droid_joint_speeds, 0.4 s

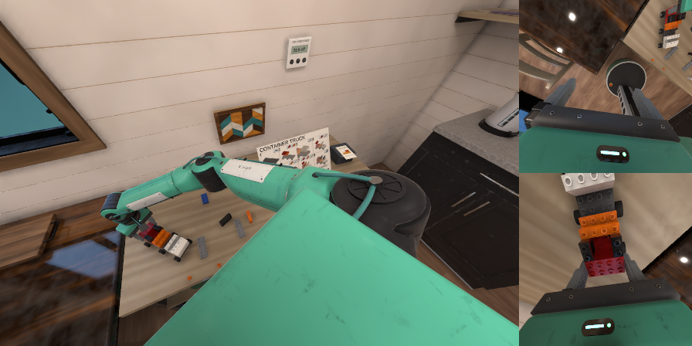R joints 68 -3 -99 47 -102 70 -148, 662 60 79, 1 -1 -100, -38 92 -1, 63. L joints 143 78 -122 129 110 -99 50, 390 374 500, 0 0 -100, 0 -100 0, 110. Torso joints 773. Base. Head -46 49. Camera 107 -54 798, 46 -48 -75, -72 -70 0

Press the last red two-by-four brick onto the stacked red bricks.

[0.04, 0.03, 0.01, 0.07, 0.01, 0.04, 0.04, 0.34, 0.01, 0.01, 0.00, 0.01, 0.00, -0.01, 0.01, 0.00, 0.001, 0.000, 0.000, 0.000, 0.00, 0.00]
